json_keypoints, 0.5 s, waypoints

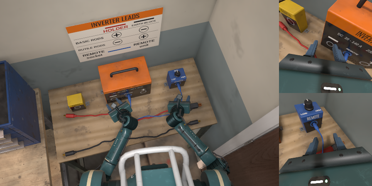R 556 -186 102, 75 -34 -57, -15 -93 35, 50. L 525 191 104, 68 46 -57, 57 -82 1, 50. Base. Camera 31 51 1464, 38 0 -93, 0 -100 0
{"right": {"points": [466.4, -146.0, 170.3, 561.5, -153.9, 89.4, 550.8, -219.1, 113.8]}, "left": {"points": [443.7, 135.9, 172.5, 544.7, 162.4, 103.8, 504.9, 220.1, 103.4]}, "base": [0.0, 0.0, 0.000]}

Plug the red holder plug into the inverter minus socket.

{"right": {"points": [386.4, -151.9, 150.1, 480.0, -196.1, 79.8, 433.1, -248.3, 85.6]}, "left": {"points": [444.5, 260.1, 152.3, 513.0, 339.3, 83.9, 447.6, 364.4, 83.4]}, "base": [-0.1, 0.0, 0.000]}
